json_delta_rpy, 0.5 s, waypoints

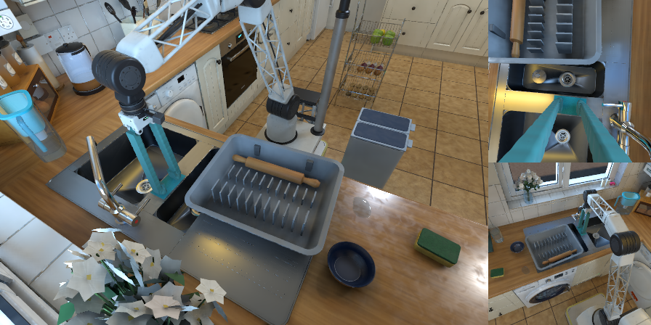R 870 -110 940, 0 0 -100, 100 -3 0, 49. Camera 1211 438 1633, -57 -36 -74, -49 87 -5

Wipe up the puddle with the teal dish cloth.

{"arm": {"position": {"x": 0.1, "y": 0.0, "z": -1.2}, "grip": 0.20}}
